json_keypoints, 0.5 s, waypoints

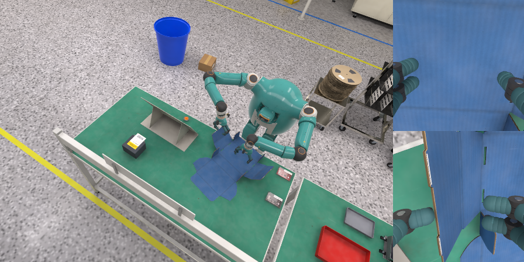R 455 -179 115, 2 22 -97, 11 97 23, 48, tips 0 -33 131, 12 32 130, -12 32 131. L 475 49 44, 0 0 -100, 11 99 0, 90, tips 0 54 145, 12 -53 147, -12 -54 147. Base. Camera 1404 208 1464, -50 -31 -81, -64 76 10
{"right": {"points": [451.8, -206.1, 231.9, 451.0, -212.2, 107.3, 458.3, -146.2, 122.7], "thumb": [0.0, -33.3, 130.7], "index": [11.5, 32.3, 130.5], "middle": [-11.5, 31.7, 130.6]}, "left": {"points": [474.4, 48.9, 163.7, 480.8, 103.2, 43.6, 468.6, -6.0, 43.8], "thumb": [0.0, 53.7, 145.2], "index": [11.5, -52.6, 146.6], "middle": [-11.5, -54.0, 146.5]}, "base": [0.0, 0.0, 0.000]}

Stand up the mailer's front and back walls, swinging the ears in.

{"right": {"points": [450.5, -216.1, 283.9, 449.5, -222.5, 159.3, 456.8, -156.4, 174.5], "thumb": [0.0, -33.3, 130.5], "index": [11.5, 32.7, 130.8], "middle": [-11.5, 32.2, 131.1]}, "left": {"points": [469.2, 52.5, 195.4, 475.4, 107.1, 75.3, 463.0, -2.3, 75.4], "thumb": [0.0, 53.6, 145.3], "index": [11.5, -52.7, 146.4], "middle": [-11.5, -53.3, 146.6]}}
